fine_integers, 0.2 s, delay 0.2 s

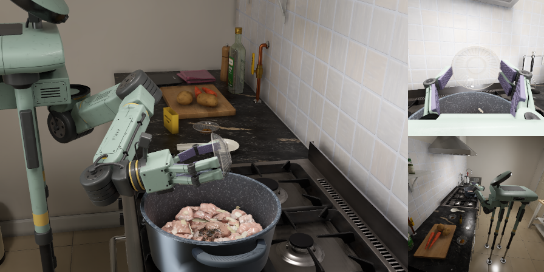R 462 -672 267, 90 -33 29, -35 -94 0, 94. Base. Camera 144 -1512 693, 30 87 -39, 95 -32 2
46163,-67205,26691,16926,-2997,22813,9373,0,0,0

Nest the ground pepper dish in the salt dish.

45847,-67115,28251,15898,-2864,23466,8816,11,23,-1
